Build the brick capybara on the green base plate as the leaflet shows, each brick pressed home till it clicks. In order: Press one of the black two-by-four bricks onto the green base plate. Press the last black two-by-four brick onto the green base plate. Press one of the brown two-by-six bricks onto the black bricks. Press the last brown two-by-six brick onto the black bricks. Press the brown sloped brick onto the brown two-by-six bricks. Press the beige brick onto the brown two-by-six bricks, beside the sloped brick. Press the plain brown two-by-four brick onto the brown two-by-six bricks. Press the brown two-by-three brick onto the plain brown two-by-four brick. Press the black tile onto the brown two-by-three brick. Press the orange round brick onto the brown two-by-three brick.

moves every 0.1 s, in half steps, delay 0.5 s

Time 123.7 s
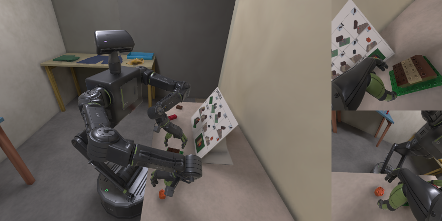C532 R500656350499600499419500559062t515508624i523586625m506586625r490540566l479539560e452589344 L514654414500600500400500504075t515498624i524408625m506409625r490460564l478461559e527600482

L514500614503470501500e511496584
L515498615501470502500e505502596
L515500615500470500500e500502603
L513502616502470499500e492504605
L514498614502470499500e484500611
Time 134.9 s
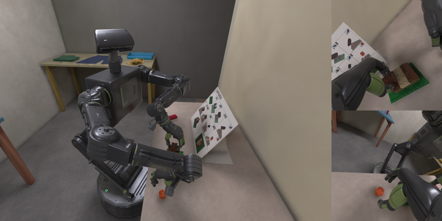C532 R500657350499600499419500559062t515508624i523586625m506586625r490540566l479539560e452589344 L512648401500600500403500526026t516476624i524434625m507435625r490457556l478458551e525592476

L499508503t503468489i497515495m499516494
L499512503t504467488i497516495m499516493
L501514502
L499516503
L499514503e499520498
Re501498502 L499516503e498530501
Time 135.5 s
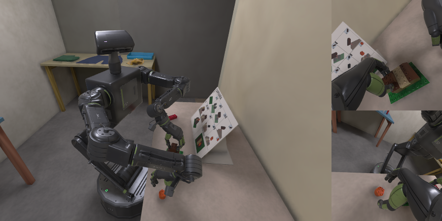C532 R500656350499600499419500559062t515508624i523586625m506586625r490540566l479539560e452589344 L512648401500600500403500526026t516476624i524435625m506435625r490457556l478458551e525593476

L500516504t503467488e497530499
hold
hold
hold
hold
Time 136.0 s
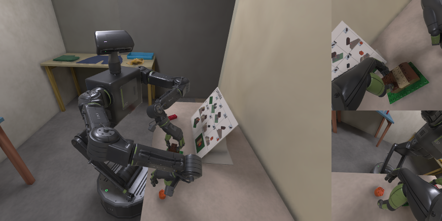C532 R500657350499600499419500559062t515508624i523586625m506586625r490540566l479539560e452590344 L512649401500600499403500526025t515475624i523435625m506435625r490457556l478458551e525596476

L500510504t502475492i499512496m499512495
L500506504t501491498i500504499m500504499
L499502503t500501500i500499500m500499500
L499500503t500503500i500497500m500497500
Lt500504500i500495500m500495500
L497498504t500513500i500484500m500483500r500502504l501502502
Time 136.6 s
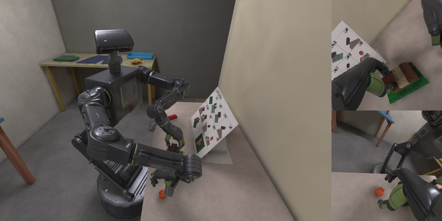C532 R500656350499600499419500559062t515508624i523586625m506586625r490540566l479539560e453589344 L512649401500600499403500526025t515475624i523435625m506435625r490457556l478458551e525597476

L497486504i500487500m500486500r500501503l501502505
L499474503t500507500r500502507l500501504
L499466503t500501500m500498500l500501503
L499464503t500498500r500500504l500500502
L499476503r500500502
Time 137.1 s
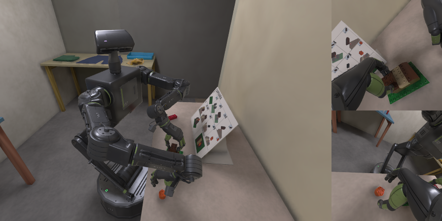C532 R500656350499600499419499559062t515508624i523586625m506586625r490540566l479539560e452588344 L512649401500600500403500526039t515482624i523428625m506428625r490458557l478459551e525597476

L499490503r500500502l501500502
hold
Lr500500502l500500502
hold
Lt500503500i500496501m500505499l500500501
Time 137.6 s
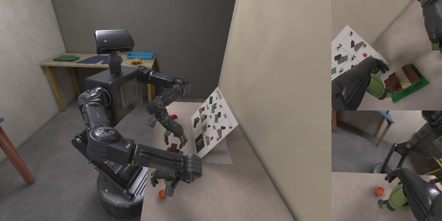C532 R500656350499600499419500559062t515508624i523586625m506586625r490540566l479539560e452588344 L512642401500600500403500526054t515488624i523419625m506419625r490459564l478460557e525593476

Lt500510501i497488501m499518489
Lt500518500i495482500m499531472
Lt500520499i494483499m500530458
Lt500515498i494487498m501519466
hold
Lm500502493
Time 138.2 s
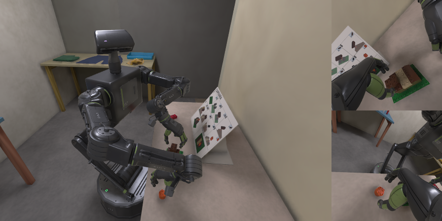C532 R500656350499600499419500559062t515508624i523586625m506586625r490540566l479539560e452588344 L512642401500600500403500526056t515491625i523414626m506426622r490459566l478461559e525593476

Lm500500494
Re500510500 Lt500495501i500505501
L499492503t500489501i500512501
Re500508500 L499484503t500486501i500512500e499480498
L499464503t500488498e496450497
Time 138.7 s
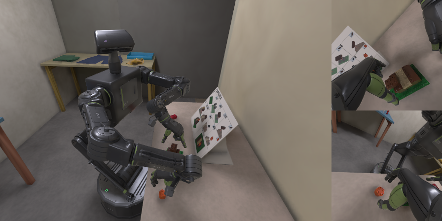C532 R500656350499600499419500559062t515508624i523586625m506586625r490540566l479539560e452588344 L512642401500600500403500526070t515512623i515396624m506457580r490459566l478461559e525593476

L499452503t500489492i500508489e496440502
L498440505500498500500t501488484i501512482e495438503
L501436511500496500500t501490485i501511484e493434508
L503436523500494500500t500496491i501503492e496436518
L504436536500492500500t499498498i500499500e496434529
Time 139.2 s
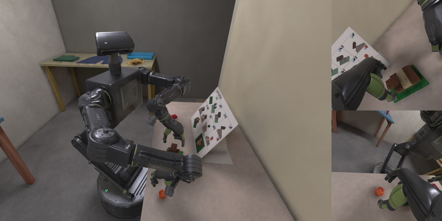C532 R500656350499600499419500559062t515508624i523586625m506586625r490540566l479539560e452590344 L512639401500600500403500526050t515498624i515410625m506456574r490459566l478461559e525589476

L508436552498492501500t500493498i501504498m500500498r500500498l501500499e499432543
L512438565498492501500t500498500i500501500m501500500r500501500l501500500e502436557
L514446578501490502500t500496499i500504498m500500498r500500498l500500499e503442568
L516458586501490502500t500502499i499498500m500500501r500500501l500500501e508462574
L518476589500492500500i500499500e506470580
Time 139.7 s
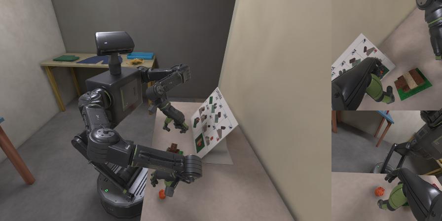C532 R500656350499600499419499559062t515508624i523586625m506586625r490540566l479539560e452590344 L513622406500600500402500522031t516485608i516422608m506456574r490459566l478461559e524571480

L520490590500492500500e502470584
L520496590502492499500e503484583
L522498589503492501500e507500581
L524498589501492502500
L525498586500492500500
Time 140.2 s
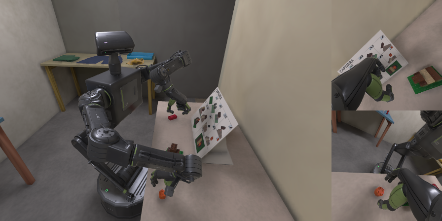C532 R500656350499600499419499559062t515508624i523586625m506586625r490540566l479539560e452590344 L517610426500600499401500513027t516482607i516424607m506456574r490460566l479461559e525558500

L529498584502490499500
L530498583502490499500
L532498582500492500500
L536498581500492500500e480522586
L538498577500492500500
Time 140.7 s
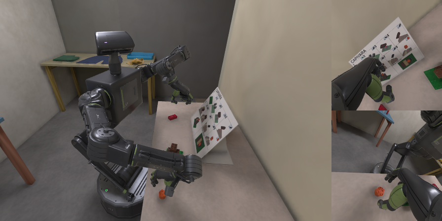C532 R500656350499600499419499559062t515508624i523586625m506586625r490540566l479539560e452590344 L523610448500600499400500507028t516483607i516423608m506456574r490460566l479461560e526556519

L540498576500490500500
L544498574502490499500
L546500571502492499500
L547500568500492500500
L551498566500492500500
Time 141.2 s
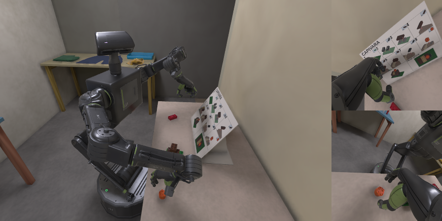C532 R500656350499600499419499559062t515508624i523586625m506586625r490540566l479539560e452590344 L534610472500600499400500498028t516483607i516423608m506456574r490460566l479461560e522564547

L554498564502490499500e473522545
L555498562501490497500e475518535
L559496560499492498500e478520529
L560498557500492500500e484516521
L563500556502492499500e491516513
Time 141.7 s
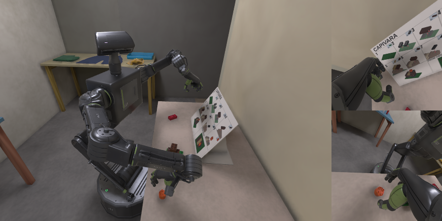C532 R500656350499600499419500559062t515508624i523586625m506586625r490540566l479539560e452590344 L547610491499600500401499490028t516483607i516423608m506456574r490460566l479461560e515573564

L567500554501492497500e496518509
L568510551499490498500
L570520550499490498500
L573538548502492499500
L574552546502492499500
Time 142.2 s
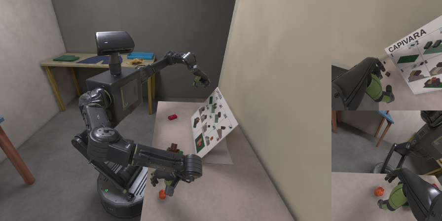C532 R500656350499600499419500559062t515508624i523586625m506586625r490540566l479539560e452590344 L561610505499600500402499482028t516483607i516423608m506456574r490460566l479461560e510577571

L575558543501490497500
L576558545499490498500
L577560542499492498500
L578560539501492497500e528508471
L574558537501492497500e531506464
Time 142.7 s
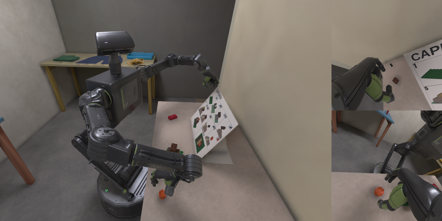C532 R500656350499600499419500559062t515508624i523586625m506586625r490540566l479539560e452590344 L584619520499600500404499474028t516483607i516423608m506456574r490460566l479461560e511582571

L568558533501492497500
L555560524499492498500
L542558517499490498500
L528558511501492497500
L516558505501494497500
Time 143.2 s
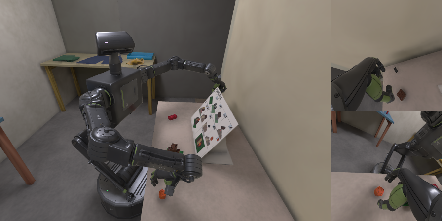C532 R500656350499600499419500559062t515508624i523586625m506586625r490540566l479539560e452590344 L603634530499600500406499467028t516483607i516423608m506456574r490460566l479461560e515585567

L508556503
L502548499499498498500
L497532499
L497516499
L497504499
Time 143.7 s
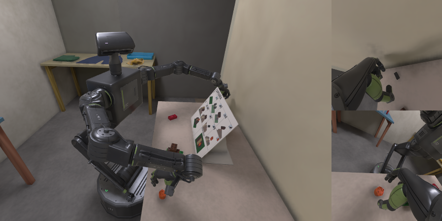C532 R500656350499600499419500559062t515508624i523586625m506586625r490540566l479539560e452590344 L616652536499600500409499459028t516483607i516423608m506456574r490460566l479461560e523592557

hold
L497498499
hold
hold
hold
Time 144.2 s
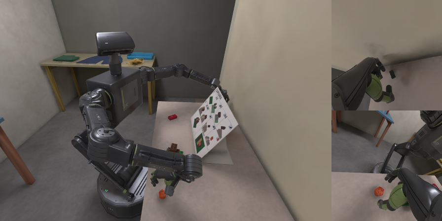C532 R500656350499600499419500559062t515508624i523586625m506586625r490540566l479539560e452590344 L616661536500600500409500458028t516483607i516423608m506456574r490460566l479461560e524595556

L496496497
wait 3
L496508497
L497522495
L497530495e509506487
L498530496
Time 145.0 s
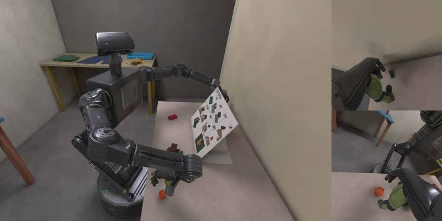C532 R500656350499600499419500559062t515508624i523586625m506586625r490540566l479539560e452590344 L616661536500600500409500458028t516483607i516423608m506456574r490460566l479461560e524595556

L496524497
L496518500
L498508501
L497506499
L492504497
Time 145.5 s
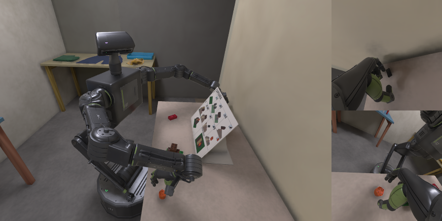C532 R500656350499600499419500559062t515508624i523586625m506586625r490540566l479539560e452590344 L616667535500600499409500458028t516483607i516423608m506456574r490460566l479461560e525596554

L486502494
L480502492
L475502490
L475502490
L480502492
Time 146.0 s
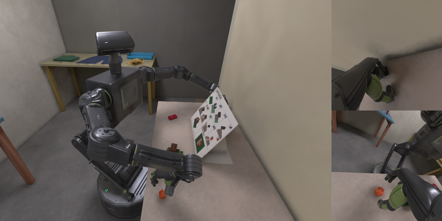C532 R500656350499600499419500559062t515508624i523586625m506586625r490540566l479539560e452590344 L616670535500600499409500458028t516483607i516423607m506456574r490460566l479461560e525598554

L487494497
L496486500i499500501
L509480504
L518480509
L523484511i500500499
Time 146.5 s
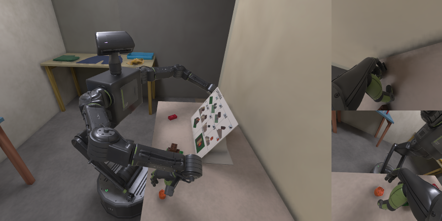C532 R500656350499600499419500559062t515508624i523586625m506586625r490540566l479539560e452590344 L611670533501600500409500458028t516483607i516423607m506456574r490460566l479461560e523597557

L523490511
L513496507
hold
hold
L495488498t499504504i499495506
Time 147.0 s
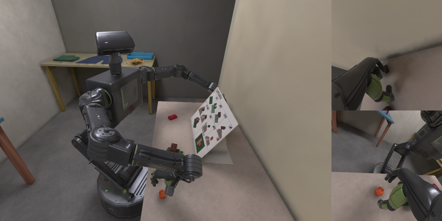C532 R500656350499600499419500559062t515508624i523586625m506586625r490540566l479539560e452590344 L614667534500600500409500458028t516483607i516423608m506456574r490460566l479461560e524596556

L492480497t500509512i499486517
L489480496t499516517i499485517
L489484496t500513513
Lt502508506i501497503
Lt501502501i500499500
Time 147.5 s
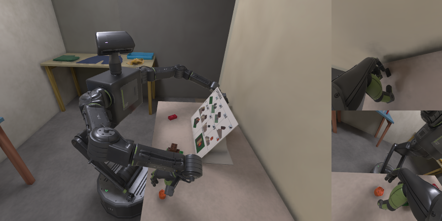C532 R500656350499600499419500559062t515508624i523586625m506586625r490540566l479539560e452590344 L616667535500600500409500458028t516483607i516423607m506456574r490460566l479461560e525597554

L497498499t499501500
Lt499501500
Lt499501500
hold
hold
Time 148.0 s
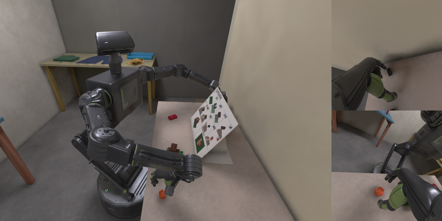C532 R500656350499600499419500559062t515508624i523586625m506586625r490540566l479539560e452590344 L614663535500600500409500458053t517500624i515406626m506456574r490460566l479461560e524595556

L505498502
L513500503
L513504504
L510508502
L504510500
L500508500
L498506501
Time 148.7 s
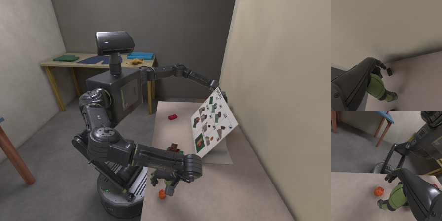C532 R500656350499600499419500559062t515508624i523586625m506586625r490540566l479539560e452590344 L615663535500600500409500458055t515501624i515406625m506456574r490460566l479461560e524595556

L498504501
L495502498
L491498496
L484496495
L480496492
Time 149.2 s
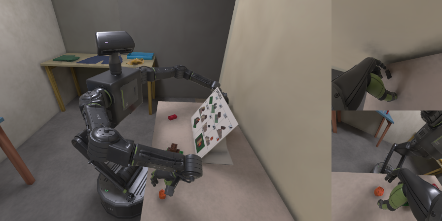C532 R500656350499600499419500559062t515508624i523586625m506586625r490540566l479539560e452590344 L617666535500600500409500458055t515501624i515406625m506456574r490460566l479461560e525597553

L479498493
L479498490
L483498493e496492506
L487496496
L495492498
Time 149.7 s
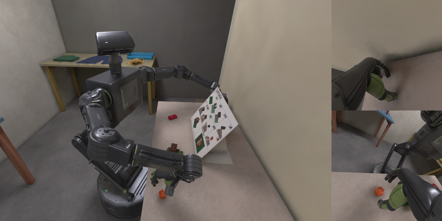C532 R500656350499600499419500559062t515508624i523586625m506586625r490540566l479539560e452590344 L615667534500600500409500458055t515500624i515406625m506456574r490460566l479461560e524597555

L501488502
L505484502
L504484500
hold
L498494501
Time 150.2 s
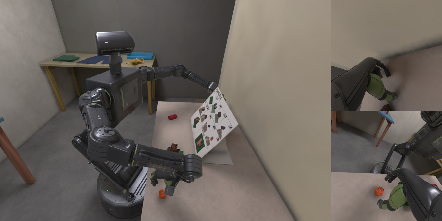C532 R500656350499600499419500559062t515508624i523586625m506586625r490540566l479539560e452590344 L611667533500600500409500458054t515500624i515406625m506456574r490460566l479461560e523596557

L498496501
hold
Lt500496500i500506498
L501498502500498500500t500492495i500514486
L504498503t500488487i501514483
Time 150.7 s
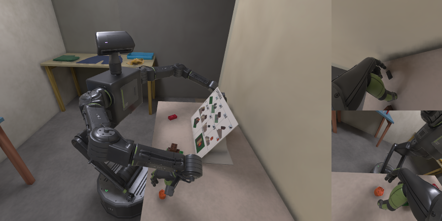C532 R500656350499600499419500559062t515508624i523586625m506586625r490540566l479539560e452590344 L612664533500600500409500458054t515500624i515406625m506456574r490460566l479461560e523595557

L508498503500496500500t500488483i501509486
L509496504t500496491
L510498506500496500500t500496493
L512500505500496500500t500497499i500503499m500500499r500500499
L509504504502496499500t500497497i500501500m500501500r500500499
L506506504t500499500i501503499
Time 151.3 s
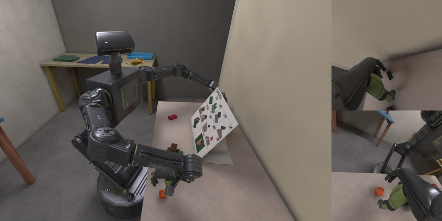C532 R500656350499600499419500559062t515508624i523586625m506586625r490540566l479539560e452590344 L613664533500600500410500457038t515491620i515420613m506456574r490460566l479461560e524595556

L504506503500498500500t501500499i500499500m500500501r500500501
L501504502t500500499
Lt500500499
hold
hold
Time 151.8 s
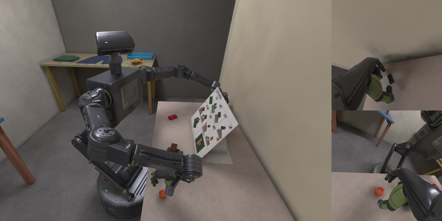C532 R500656350499600499419500559062t515508624i523586625m506586625r490540566l479539560e452590344 L617665535500600500411500454028t516483608i516424608m506457574r490460566l479461560e526597552

L498502501
L496510502
L496514500r500500499
L496516500
L497512499
L498508501
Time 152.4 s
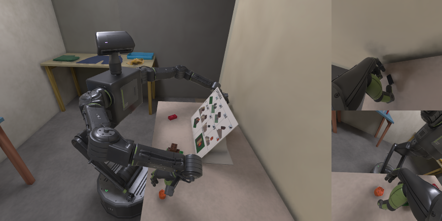C532 R500656350499600499419500559062t515508624i523586625m506586625r490540566l479539560e452590344 L617666535500600500412500453028t516483607i516423607m506456575r490460567l479461560e526597552

L498504501
L497504499
L497502499
hold
hold
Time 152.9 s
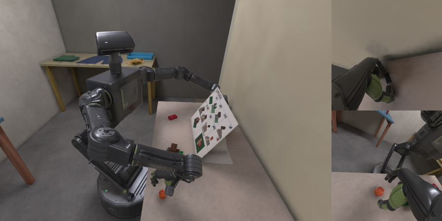C532 R500656350499600499419500559062t515508624i523586625m506586625r490540566l479539560e452590344 L617671535500600500412500453028t516483607i516423607m506456575r490460566l479461560e526599551

Lt501495500i501505500
hold
hold
Li500504501
L497498499t500498500i500504501
Li500504501
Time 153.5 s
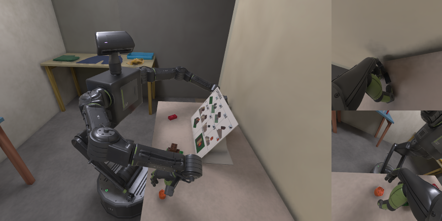C532 R500656350499600499419500559062t515508624i523586625m506586625r490540566l479539560e452590344 L617671535500600500412500453027t516482606i516424607m506456575r490460566l479461560e526600551

Lt500497500i500505500
Lt501497500i501505500
Lt500499500i500501500
Li500501499m500500498r500500499l500500499
Lt500500499m500500497r500500498l500500498
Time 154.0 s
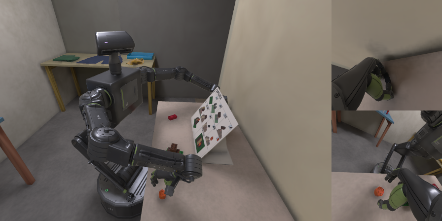C532 R500656350499600499419500559062t515508624i523586625m506586625r490540566l479539560e452590344 L617671535500600500412500453018t516477606i517431608m506456575r490460566l479461560e526599551

L498500501t500498499i500503499m500500497r500500497l500500497
Lm500500497
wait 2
L498484501
L496466502
L492444506499502498500
L484428513499506498500
L465428529500512500500
L449438546501516502500
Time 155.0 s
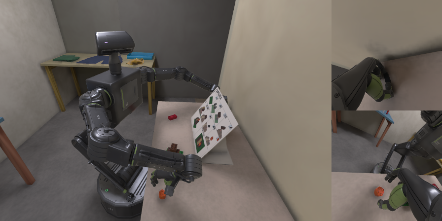C532 R500656350499600499419500559062t515508624i523586625m506586625r490540566l479539560e452590344 L617671535500600500412500453016t517475606i517433607m506456570r490460563l478461557e526599551

L435450562500522500500
L425458569500526500500
L420462573500526500500
L422464572498528501500
L421464571499528503500
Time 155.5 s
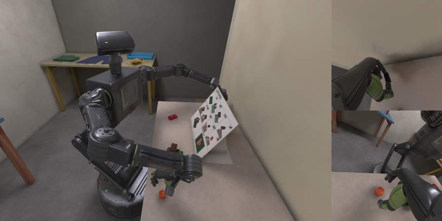C532 R500656350499600499419499559062t515508624i523586625m506586625r490540566l479539560e452590344 L613658539500600500410500457016t517475606i517433608m506456570r490460563l478461557e521594560

L422462568501526502500
L426464557500524500500
L428468540500522500500e428516527
L437476500500518500500e445516516
L446482460500514500500e464514509
